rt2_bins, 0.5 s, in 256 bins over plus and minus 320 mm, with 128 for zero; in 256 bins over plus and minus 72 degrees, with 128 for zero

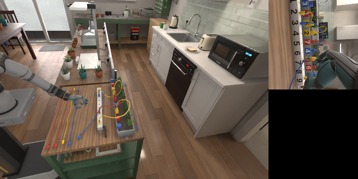R 543 -65 896, 37 -57 -73, 93 27 25, 13, tips 14 22 91, 14 57 92, 6 37 62. Base. Camera 696 -763 1595, 22 75 -63, 97 -24 6

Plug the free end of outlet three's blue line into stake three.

0 120 90 122 144 144 80 215 128 128 128 128 128 128 128 128 128 128 128 128
